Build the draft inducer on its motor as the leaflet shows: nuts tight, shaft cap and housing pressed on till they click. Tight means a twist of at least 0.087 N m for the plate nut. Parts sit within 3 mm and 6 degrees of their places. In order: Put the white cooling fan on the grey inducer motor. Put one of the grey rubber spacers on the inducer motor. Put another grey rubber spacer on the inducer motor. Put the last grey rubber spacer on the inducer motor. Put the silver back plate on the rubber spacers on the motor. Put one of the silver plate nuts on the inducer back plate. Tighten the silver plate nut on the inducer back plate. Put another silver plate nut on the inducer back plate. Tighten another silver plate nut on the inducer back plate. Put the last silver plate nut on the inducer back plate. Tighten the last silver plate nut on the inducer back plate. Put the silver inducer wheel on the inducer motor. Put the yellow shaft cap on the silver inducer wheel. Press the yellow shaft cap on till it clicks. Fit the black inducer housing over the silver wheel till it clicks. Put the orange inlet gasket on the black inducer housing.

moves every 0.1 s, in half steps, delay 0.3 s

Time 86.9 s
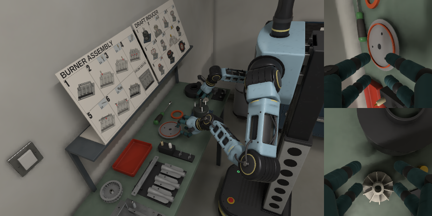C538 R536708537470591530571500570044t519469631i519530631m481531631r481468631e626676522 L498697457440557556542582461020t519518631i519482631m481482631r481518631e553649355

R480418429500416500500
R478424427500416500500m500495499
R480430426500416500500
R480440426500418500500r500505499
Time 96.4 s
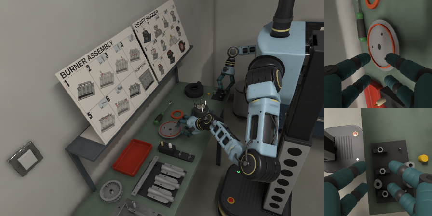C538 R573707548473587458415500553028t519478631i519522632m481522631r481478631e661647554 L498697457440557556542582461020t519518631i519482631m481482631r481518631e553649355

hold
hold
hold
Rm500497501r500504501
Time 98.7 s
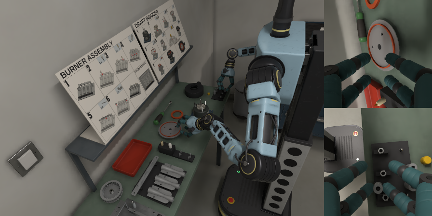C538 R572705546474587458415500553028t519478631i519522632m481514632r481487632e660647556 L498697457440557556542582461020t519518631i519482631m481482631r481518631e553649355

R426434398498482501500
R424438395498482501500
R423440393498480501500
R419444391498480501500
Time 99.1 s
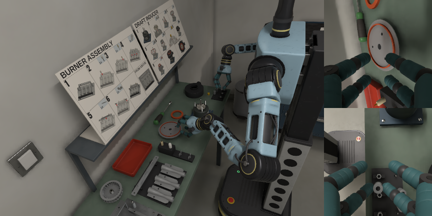C538 R562693533477587457411500546028t519478631i519522632m481513632r481487632e649650561 L498697457440557555542582461020t519518631i519482631m481482631r481518631e553649355

R419450391498480501500e355556467
R421460394498482501500
R425470399498482501500
R430482407501484502500
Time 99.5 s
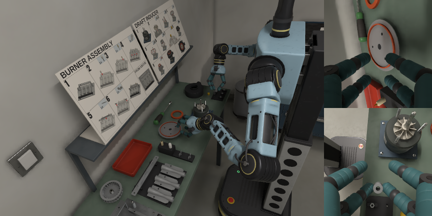C538 R550685517482587454407500537028t519478631i519522632m481513631r481487632e628659560 L498697457440557555542582461020t519518631i519482631m481482631r481518631e553649355

R436494415501486502500
R442506428500488503500
R450518440498490501500
R460524453498492501500
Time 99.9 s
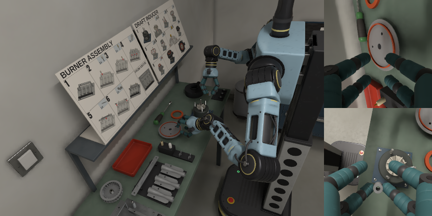C538 R538680501487587452404500528028t519478631i519522632m481513631r481487632e609663553 L498697457440557555542582461020t519518631i519482631m481482631r481518631e553649355

R469528463498494501500
R480526478
R489522488
R497518495
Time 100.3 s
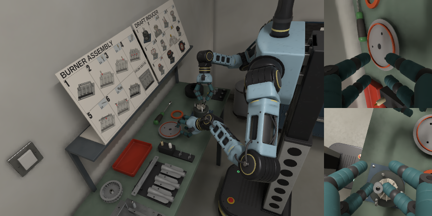C538 R530683492490587452402501522028t519478631i519522632m481513631r481487632e600664547 L498697457440557556542582461020t519518631i519482631m481482631r481518631e553649355

R502512499
hold
hold
hold
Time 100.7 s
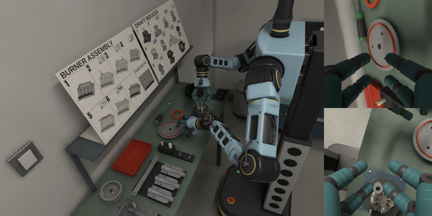C538 R528686490490587451402500521028t519478631i519522632m481513631r481487632e599665546 L498697457440557556542582461020t519518631i519482631m481482631r481518631e553649355

hold
R503502500
R504506502
R504512502
R503518500
R503526500
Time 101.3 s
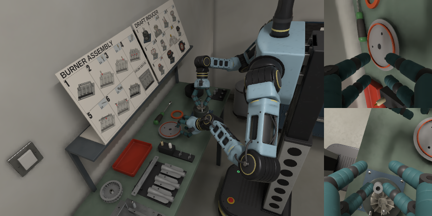C538 R528687490489587451402500521028t519478631i519522632m481513631r481487632e600665546 L498697457440557556542582461020t519518631i519482631m481482631r481518631e553649355

R503536500
R503538500
R503538500
R503528500
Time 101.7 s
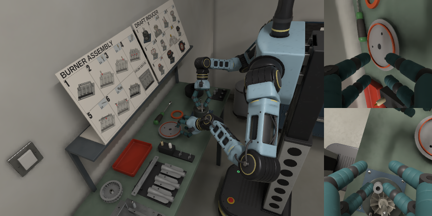C538 R528690490489587451402500521028t519478631i519522632m481513631r481487632e601665546 L498697457440557556542582461020t519518631i519482631m481482631r481518631e553649355

R503520500
hold
hold
hold
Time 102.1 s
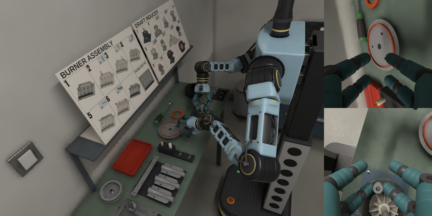C538 R528696490490587451402500521028t519478631i519522632m481513631r481487632e603666545 L498697457440557556542582461020t519518631i519482631m481482631r481518631e553649355

hold
Rm500497499r500503499
Rm500499500r500499500
Rt500498500i500502500m500502500r500498500
Rt500495500i500505500m500504500r500496500
Rt500496500i500504500m500505500r500495500
Rt500499500i500501500m500505500r500495500
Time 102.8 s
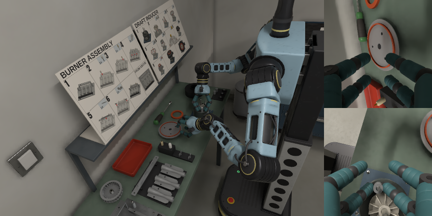C538 R528697490489587451402500521029t519478631i519523632m481514632r481485632e603666545 L498697457440557556542582461020t519518631i519482631m481482631r481518631e553649355

Rm500508500r500492500
Rt500502500
Ri500499500
Rm500502499
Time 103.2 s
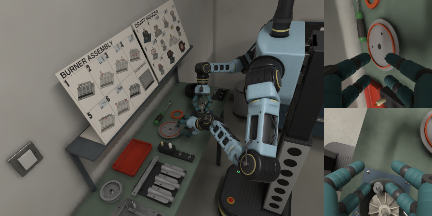C538 R528697490489587451402500521035t519475631i519526632m481520632r481480632e603666545 L498697457440557556542582461020t519518631i519482631m481482631r481518631e553649355

Rr500500499
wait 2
R501476502
R500452507500504500500
R496424525500518500500
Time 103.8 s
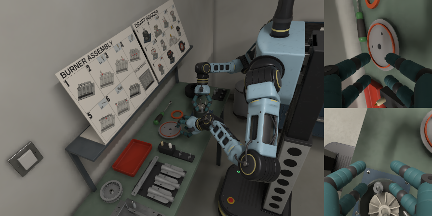C538 R528697490489587451402500521033t519476631i519525632m481524631r481476631e603666545 L498697457440557556542582461020t519518631i519482631m481482631r481518631e553649355

R494410548498534501500
R509420579498550501500
R528442607498562501500
R551474625498568501500
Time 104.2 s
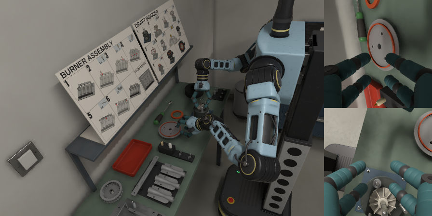C538 R527688493486587452404500528033t519476631i519525632m481524631r481476631e602665547 L498697457440557556542582461020t519518631i519482631m481482631r481518631e553649355

R563502632498568501500
R572526630500566500500
R574542627502562499500e654474517
R575550621502560499500e647468504
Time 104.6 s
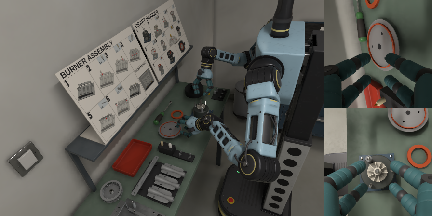C538 R532681510469586458419500559033t519476631i519525632m481524631r481476631e616664554 L498697457440557556542582461020t519518631i519482631m481482631r481518631e553649355

R574554612502556499500e636466493
R568554601503552498500
R564552592503546498500
R558548579503542498500
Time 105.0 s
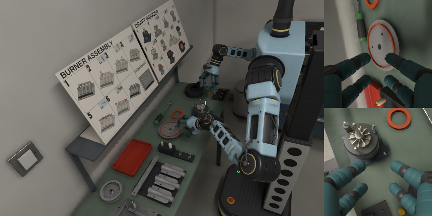C538 R543688530458585470443500582032t519476631i519525632m481524631r481476631e640659556 L498697457440557556542582461020t519518631i519482631m481482631r481518631e553649355

R551544569503536498500
R544538559503532498500
R537532550502526499500
R530524535502520499500
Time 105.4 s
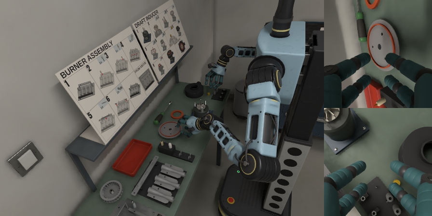C538 R552695543452586481463500593032t519476631i519525632m481524631r481476631e654655552 L498697457440557556542582461020t519518631i519482631m481482631r481518631e553649355

R522518524502514499500
R513510515502510499500
R509506509
hold
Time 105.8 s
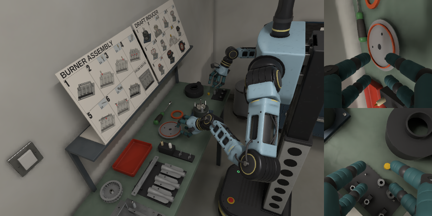C538 R557699550451586487475500597032t519476631i519525632m481524631r481476631e659654548 L498697457440557556542582461020t519518631i519482631m481482631r481518631e553649355

hold
hold
hold
R492516499500510500500t500503500i500496499m500497500r500502500
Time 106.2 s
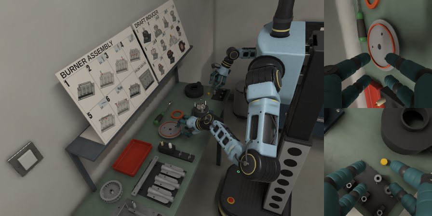C538 R557700551451586489478500597032t519476631i519525632m481524631r481476631e660654548 L498697457440557556542582461020t519518631i519482631m481482631r481518631e553649355

R483534497500518500500t500507498i500489497m500491498r500509498
R482548495500518500500t500503499i500495498m500497499r500503499
R485550496t500499500i500501500m500500501r500500501
R490542497i500504501m500503501r500497501
R496534498
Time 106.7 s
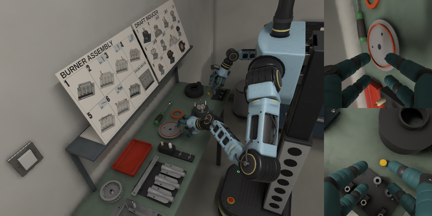C538 R556704551451587492484500599021t519481630i519518630m481519630r481481630e658656546 L498697457440557556542582461020t519518631i519482631m481482631r481518631e553649355

R500522497
hold
R502504499
hold
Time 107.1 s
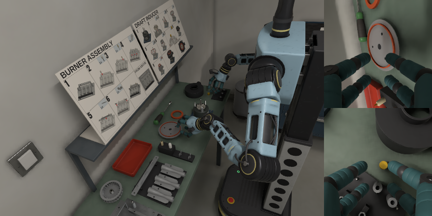C538 R554710551450587493486500599027t519478631i519522631m481522631r481478631e657659544 L498697457440557556542582461020t519518631i519482631m481482631r481518631e553649355

hold
Rm500497501r500503501
hold
Rm500496500r500504500
Rm500495500r500505500
Rm500495499r500505499
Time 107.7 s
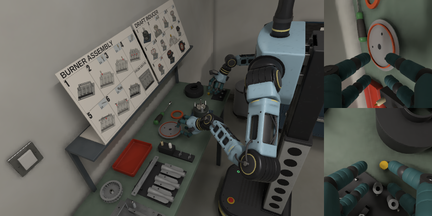C538 R554711551450587493486500599028t519478631i519522631m481521631r481479631e657659544 L498697457440557556542582461020t519518631i519482631m481482631r481518631e553649355

Rm500495499r500505499
Rm500495499r500505499
Rm500495499r500505499
hold
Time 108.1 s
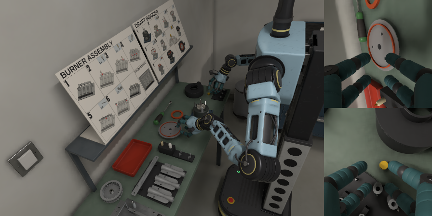C538 R554711551450587493486500599028t519478631i519522631m481516631r481484631e657659544 L498697457440557556542582461020t519518631i519482631m481482631r481518631e553649355

Rm500495499r500505499
hold
hold
R502478499r500504499
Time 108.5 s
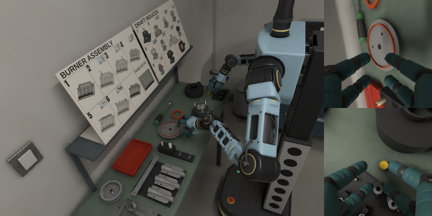C538 R554711551450587493486500599028t519478631i519522631m481514631r481487631e657659544 L498697457440557556542582461020t519518631i519482631m481482631r481518631e553649355

R498456497
R481436479500504500500
R456428458500508500500
R431430433500514500500
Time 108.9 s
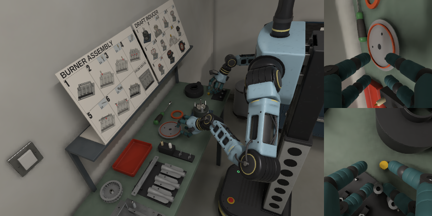C538 R554710551450587493486500599028t519478631i519522631m481514631r481487631e657658544 L498697457440557556542582461020t519518631i519482631m481482631r481518631e553649355

R414434416500518500500
R406440404500520500500
R407442399498522501500
R413446397498522501500
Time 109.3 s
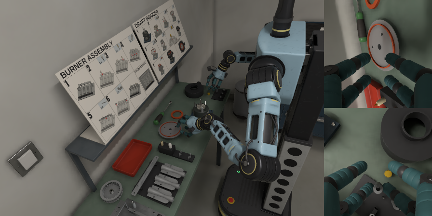C538 R547699545450587496491500600028t519478631i519522631m481514631r481487631e648664544 L498697457440557555542582461020t519518631i519482631m481482631r481518631e553649355

R419450398500524503500
R428458404500522503500
R436464408500520503500
R445474419500518500500
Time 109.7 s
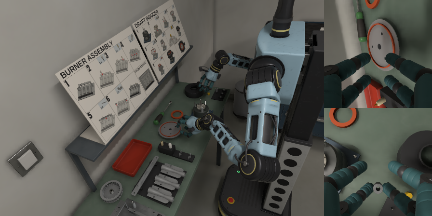C538 R533691529451587501503500600028t519478631i519522631m481513631r481487631e628672537 L498697457440557555542582461020t519518631i519482631m481482631r481518631e553649355

R454482427500516500500e426502454
R462490439500514500500
R471496447500512503500
R479502463
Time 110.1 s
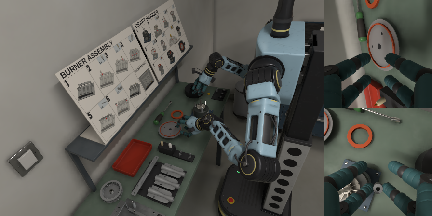C538 R522686515451587507514500599028t519478631i519522631m481513631r481487631e613675528 L498697457440557556542582461020t519518631i519482631m481482631r481518631e553649355

R490508478
R498510490
R500510497
hold
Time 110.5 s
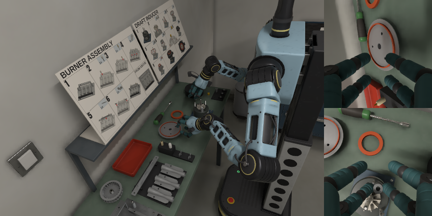C538 R517685507451587510520500598028t519478631i519522631m481513631r481487631e608675523 L498697457440557556542582461020t519518631i519482631m481482631r481518631e553649355

R503504500
hold
R503500500500502500500
hold
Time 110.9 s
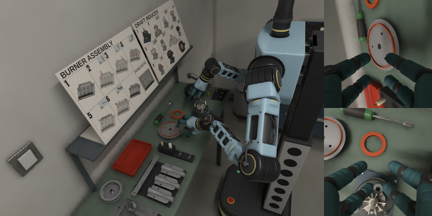C538 R517687507451586510520500598028t519478631i519522631m481513631r481487631e608675523 L498697457440557556542582461020t519518631i519482631m481482631r481518631e553649355

hold
R503502500
R503504500
R503510500
